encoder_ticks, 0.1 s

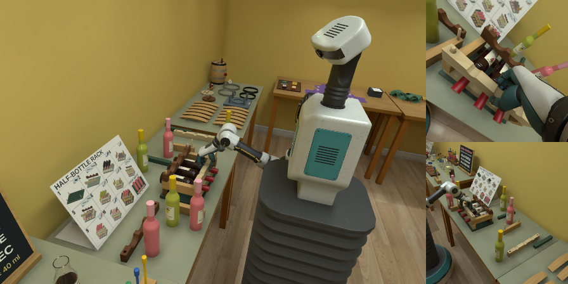R joints 1 12 115 13 -83 -2, 426 -272 129, -7 -3 -100, 99 13 -8, 19, tips 15 30 124, 21 64 125, 4 63 125, -12 60 122, -27 61 109. Torso joints 441. Base. Camera 137 825 902, 21 -85 -48, -96 -27 7
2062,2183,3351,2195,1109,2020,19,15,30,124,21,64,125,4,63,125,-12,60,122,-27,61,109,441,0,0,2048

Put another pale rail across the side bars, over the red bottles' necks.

2063,2183,3348,2195,1111,2019,4,15,48,118,21,53,121,4,58,123,-12,56,120,-27,61,109,441,0,0,2048
